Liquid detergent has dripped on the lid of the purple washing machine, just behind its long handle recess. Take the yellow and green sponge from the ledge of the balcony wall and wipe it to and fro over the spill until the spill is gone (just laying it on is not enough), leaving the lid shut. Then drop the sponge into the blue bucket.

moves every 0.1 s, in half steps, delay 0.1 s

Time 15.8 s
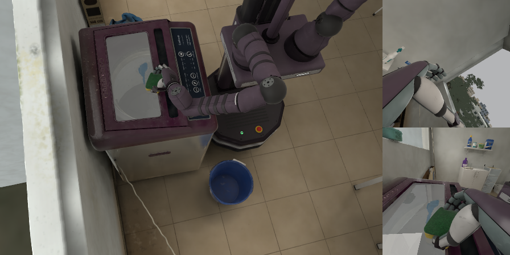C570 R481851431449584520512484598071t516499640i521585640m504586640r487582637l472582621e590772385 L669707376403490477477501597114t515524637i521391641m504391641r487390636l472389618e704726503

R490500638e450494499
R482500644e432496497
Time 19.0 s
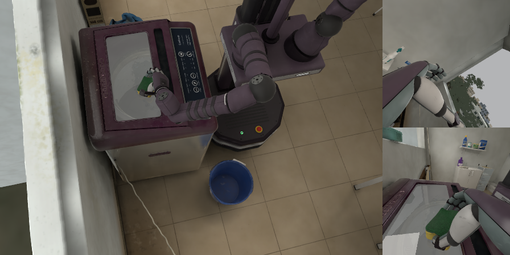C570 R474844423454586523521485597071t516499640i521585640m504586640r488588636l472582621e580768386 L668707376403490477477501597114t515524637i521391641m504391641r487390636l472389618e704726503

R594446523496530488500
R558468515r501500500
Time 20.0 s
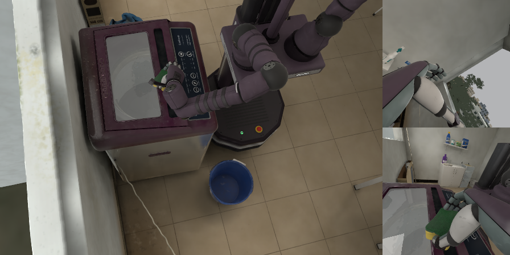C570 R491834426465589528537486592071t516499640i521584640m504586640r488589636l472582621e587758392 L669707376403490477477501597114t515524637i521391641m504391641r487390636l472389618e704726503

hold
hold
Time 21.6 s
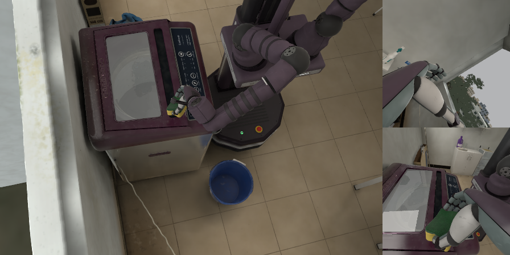C570 R507827390459591498518510598071t516499640i521584640m504586640r488589636l472582621e605750403 L669707376403490477477501597114t515524637i521391641m504391641r487390636l472389618e704726503

R560516369478486492500
R562532375478488490500
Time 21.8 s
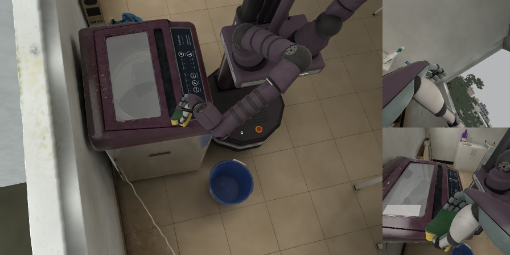C570 R511827380460591491514516598071t516499640i521584640m504586640r488589636l472582621e606750404 L669707376403490477477501597114t515524637i521391641m504391641r487390636l472389618e704726503

R564550381480490488500
R564568393480494486500
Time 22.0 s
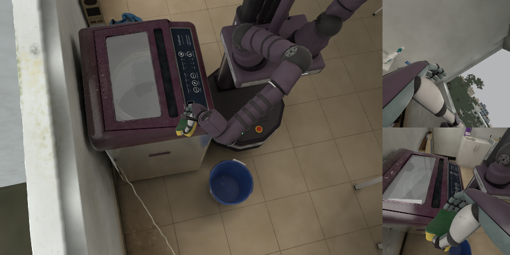C570 R516829369462591485512521597071t516499640i521584640m504586640r488589636l472582621e607751403 L669707376403490477477501597114t515524637i521391641m504391641r487390636l472389618e704726503

R567584405482496484500
R567598419484496482500
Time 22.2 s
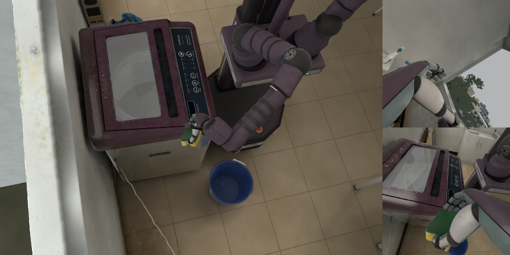C570 R521834360465592479510526596071t516499640i521584640m504586640r488589636l472582621e607753402 L669707376403490477477501597114t515524637i521391641m504391641r487390636l472389618e704726503

R567610431484498482500
R567618445486498482500
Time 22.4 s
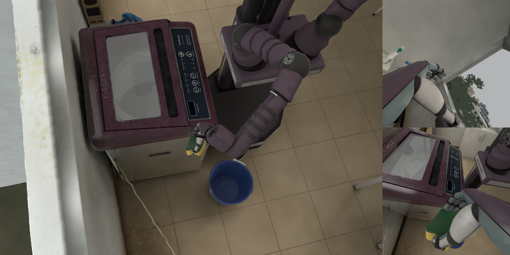C570 R527841353469592475511529595071t516499640i521584640m504586640r488589636l472582621e606755399 L669707376403490477477501597114t515524637i521391641m504391641r487390636l472389618e704726503

R567624455488500482500
R566628467488500482500
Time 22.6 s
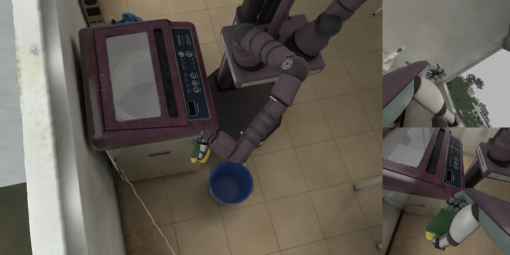C570 R532850348474592471512532594071t516499640i521584640m504586640r488589636l472582621e606758397 L669707376403490477477501597114t515524637i521391641m504391641r487390636l472389618e704726503

R566632475490502482500
R564632481490502484500
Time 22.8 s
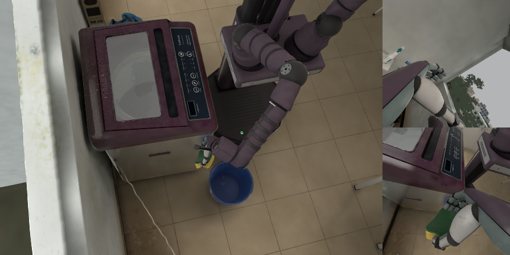C570 R537860344478592469513535593071t516499640i521584640m504586640r488589636l472582621e606761395 L669707376403490477477501597114t515524637i521391641m504391641r487390636l472389618e704726503

R564634487492502484500
R564634491492502484500
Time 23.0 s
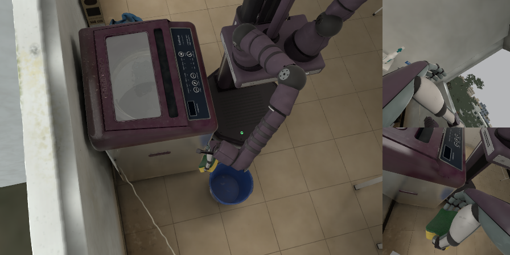C570 R543870342482592466515536592071t516499640i521584640m504586640r488589636l472582621e606765392 L669707376403490477477501597114t515524637i521391641m504391641r487390636l472389618e704726503

R564636495492502484500
R562636499492502486500
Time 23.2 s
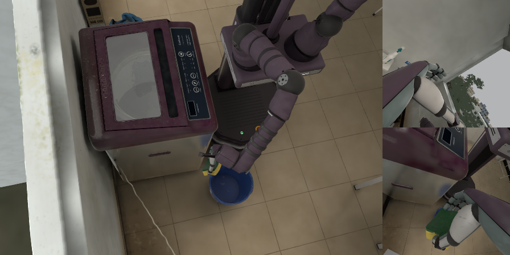C570 R548880341485592465517538591071t516499640i521584640m504586640r488589636l472582621e606769390 L669707376403490477477501597114t515524637i521391641m504391641r487390636l472389618e704726503

R562636503492504486500
R562638505492504486500
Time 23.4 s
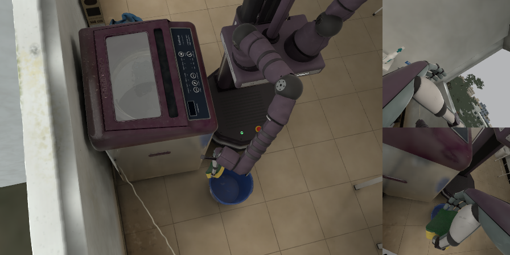C570 R553891341488592463520539590071t516499640i521584640m504586640r488589636l472582621e606774388 L669707376403490477477501597114t515524637i521391641m504391641r487390636l472389618e704726503

R562638507492504486500
R562638509494502486500
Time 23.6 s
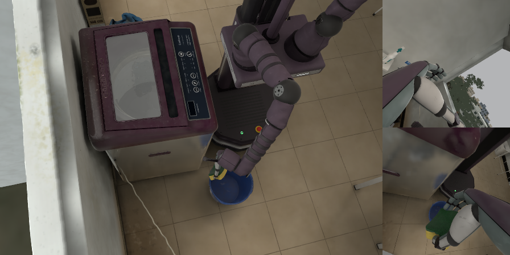C570 R558902341491592461522540589071t516499640i521584640m504586640r488589636l472582621e605779385 L669707376403490477477501597114t515524637i521391641m504391641r487390636l472389618e704726503

R560636513494502488500
R560636515494502488500
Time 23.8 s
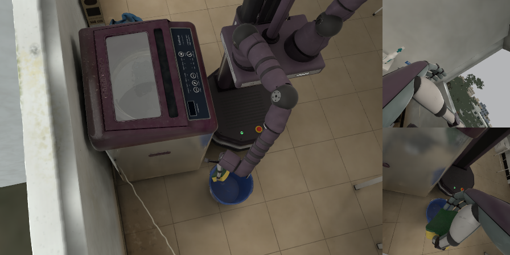C570 R563912341494591459524541588071t516499640i521584640m504586640r488589636l472582621e605785383 L669707376403490477477501597114t515524637i521391641m504391641r487390636l472389618e704726503

R560636515494502488500
R560638517494504488500
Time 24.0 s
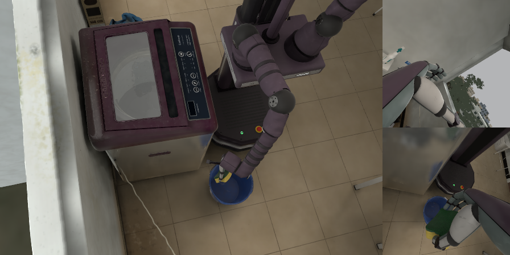C570 R567923342496591458526541587071t516499640i521584640m504586640r488589636l472582621e604791382 L669707376403490477477501597114t515524637i521391641m504391641r487390636l472389618e704726503

R560638517494504488500
R560638519494504488500
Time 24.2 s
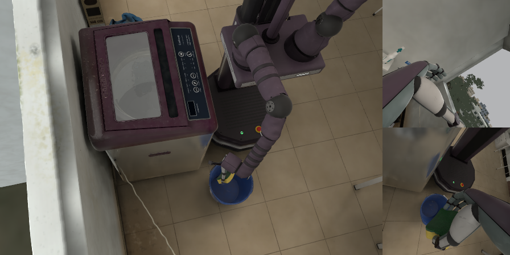C570 R572934343499590457527542587071t516499640i521584640m504586640r488589636l472582621e603799380 L669707376403490477477501597114t515524637i521391641m504391641r487390636l472389618e704726503

R560636519492502488500
R560636521492502488500e488610504
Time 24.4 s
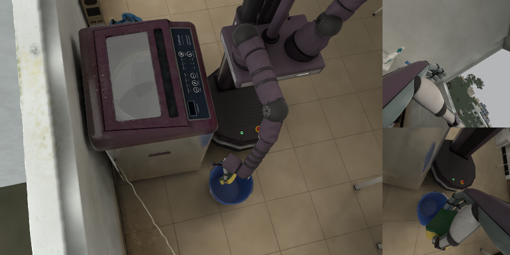C570 R577944344501590456530542586071t516499640i521584640m504586640r488589636l472582621e602806380 L669707376403490477477501597114t515524637i521391641m504391641r487390636l472389618e704726503

R560636523492502488500e488616510
R560636523494504488500
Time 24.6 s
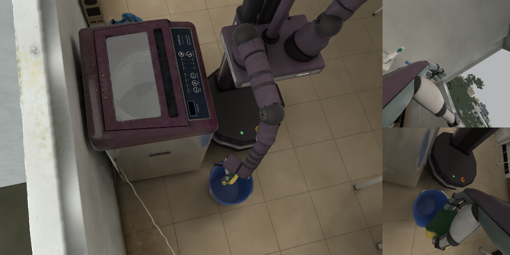C570 R582955345503589454532543585071t516499640i521584640m504586640r488589636l472582621e601814379 L669707376403490477477501597114t515524637i521391641m504391641r487390636l472389618e704726503

R560636523494504490500
R556630523494502490500
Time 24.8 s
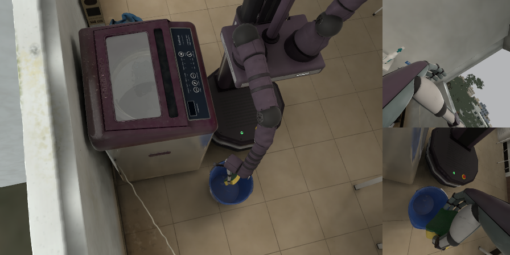C570 R587965347505588452534543584071t516499640i521584640m504586640r488589636l472582621e600824381 L669707376403490477477501597114t515524637i521391641m504391641r487390636l472389618e704726503

R554622523494502490500
R548606521
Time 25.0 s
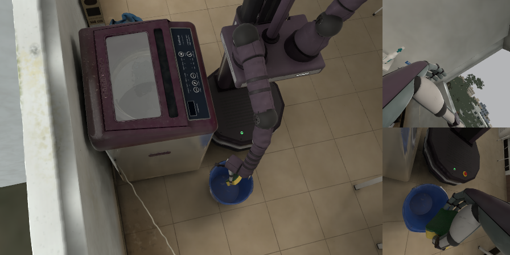C570 R591976348507587451535544583071t516499640i521584640m504586640r488589636l472582621e600833383 L669707376403490477477501597114t515524637i521391641m504391641r487390636l472389618e704726503

R540590519496502492500
R526560514
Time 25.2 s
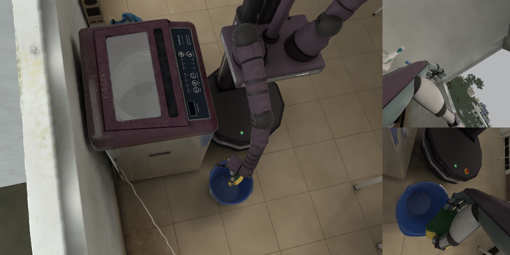C570 R595985350509586450537544582071t516499640i521584640m504586640r488589636l472582621e599842386 L669707376403490477477501597114t515524637i521391641m504391641r487390636l472389618e704726503

R514532508
hold
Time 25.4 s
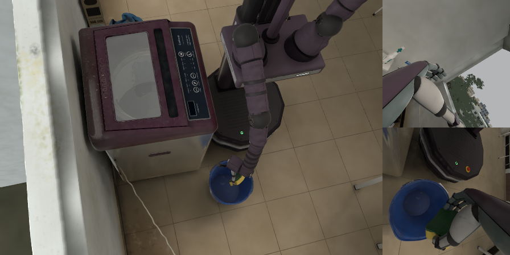C570 R598991351510586449538544581071t516499640i521584640m504586640r488589636l472582621e598849389 L669707376403490477477501597114t515524637i521391641m504391641r487390636l472389618e704726503

hold
hold
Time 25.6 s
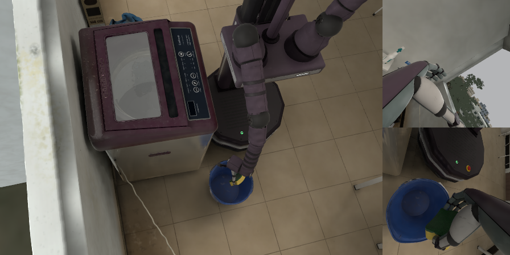C570 R599993351510585449538544581071t516499640i521584640m504586640r488589636l472582621e598850390 L669707376403490477477501597114t515524637i521391641m504391641r487390636l472389618e704726503

hold
hold
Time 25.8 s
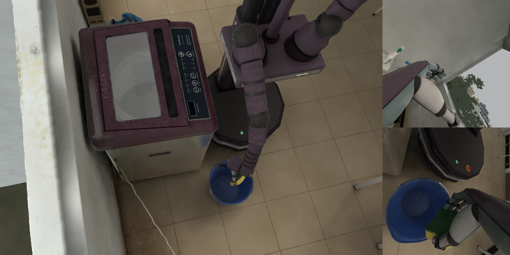C570 R599993351510585449538544581071t516499640i521584640m504586640r488589636l472582621e598850390 L669707376403490477477501597114t515524637i521391641m504391641r487390636l472389618e704726503

hold
R500498500
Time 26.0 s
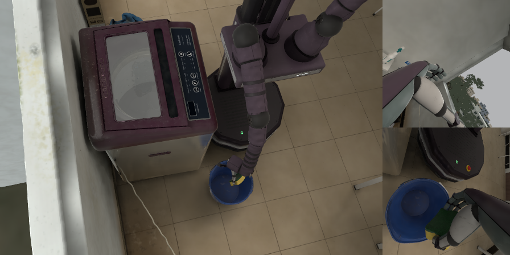C570 R599993351510585449538544581071t516499640i521584640m504586640r488589636l472582621e598850390 L669707376403490477477501597114t515524637i521391641m504391641r487390636l472389618e704726503

hold
hold
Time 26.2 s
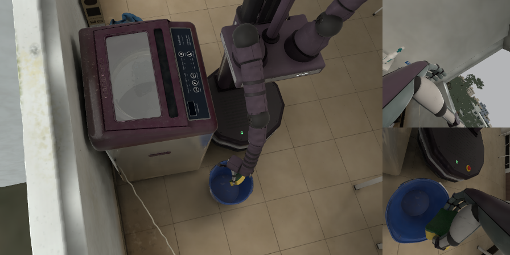C570 R599993351510585449538544581071t516499640i521584640m504586640r488589636l472582621e598850390 L669707376403490477477501597114t515524637i521391641m504391641r487390636l472389618e704726503

Rt499501500i500501500m500500501r500502500l500502501
Rt499491501i500511502m500509501r500510501l500513502
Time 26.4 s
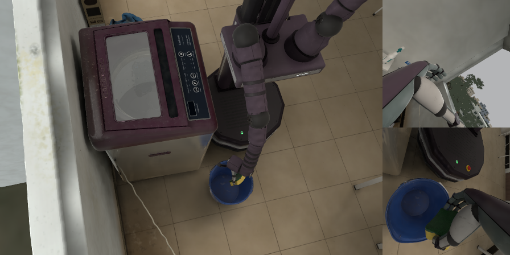C570 R599993351510585449538544581071t516499640i521584640m504586640r488589636l472582621e598850390 L669707376403490477477501597114t515524637i521391641m504391641r487390636l472389618e704726503

R498498500t500482499i500521501m500519500r500518500l500524499
Rt500481498i500521500m500520499r500518499l500522497
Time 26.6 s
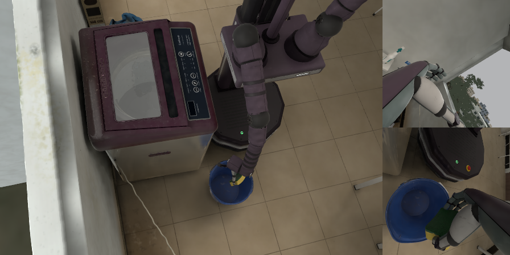C570 R599993351510585449538544581078t515496640i521588641m504590641r488592636l472587622e598850390 L669707376403490477477501597114t515524637i521391641m504391641r487390636l472389618e704726503

Rt500487498i500514499m500515499r500511499
Rt500493498i500505499m500506499
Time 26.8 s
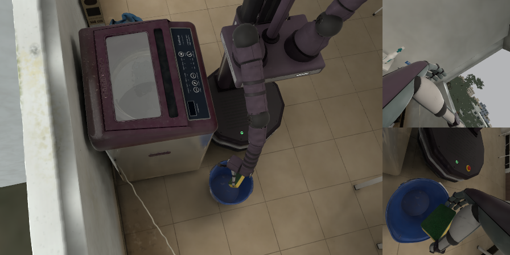C570 R599993351510585449538544581107t515482639i521604642m504604641r488606636l472605621e598850390 L669707376403490477477501597114t515524637i521391641m504391641r487390636l472389618e704726503

hold
Rl500501500
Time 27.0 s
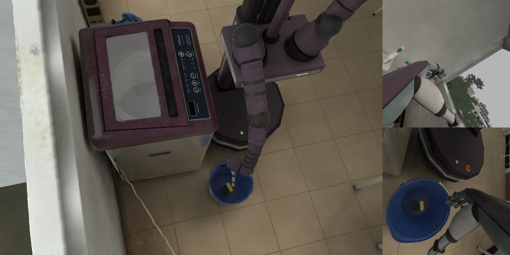C570 R599993351510585449538544581114t515476638i521610641m504610641r488610636l472608619e598850390 L669707376403490477477501597114t515524637i521391641m504391641r487390636l472389618e704726503

hold
Rl500502499
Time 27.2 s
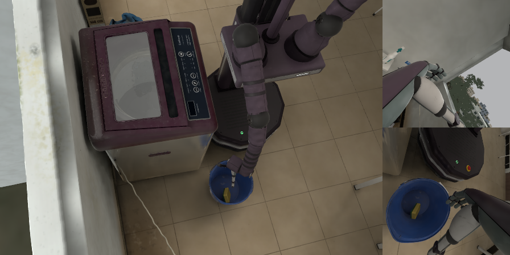C570 R599993351510585449538544581114t515475637i521609641m504610640r488610636l472609619e598850390 L669707376403490477477501597114t515524637i521391641m504391641r487390636l472389618e704726503

hold
hold
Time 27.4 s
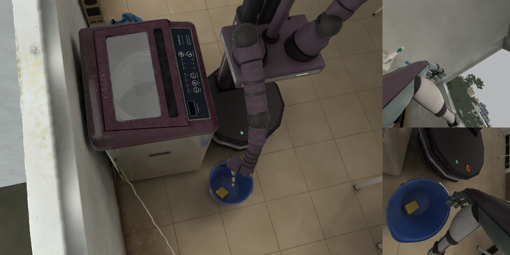C570 R599993351510585449538544581114t515475637i521609641m504610640r488610636l472610619e598850390 L669707376403490477477501597114t515524637i521391641m504391641r487390636l472389618e704726503

hold
hold
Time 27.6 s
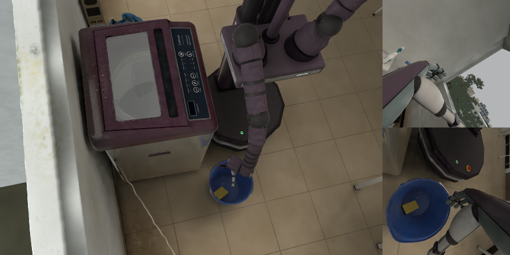C570 R599993351510585449538544581114t515475637i521609641m504610640r488610636l472609619e598850390 L669707376403490477477501597114t515524637i521391641m504391641r487390636l472389618e704726503

R496488500
R490466496
